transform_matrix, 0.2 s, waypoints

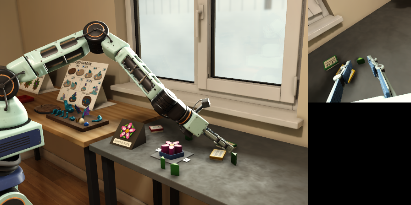R 543 -551 887, 64 -43 -64, -56 -83 0, 54. Base. Camera -398 -1093 1343, 71 66 -27, 67 -74 -4
matrix: 0.532 -0.560 0.635 0.543 -0.361 -0.828 -0.428 -0.551 0.766 -0.002 -0.643 0.887; gripper: 0.054
base: 0.000 0.000 0.000

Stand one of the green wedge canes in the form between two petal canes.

matrix: 0.531 -0.560 0.635 0.563 -0.362 -0.828 -0.428 -0.564 0.766 -0.002 -0.643 0.867
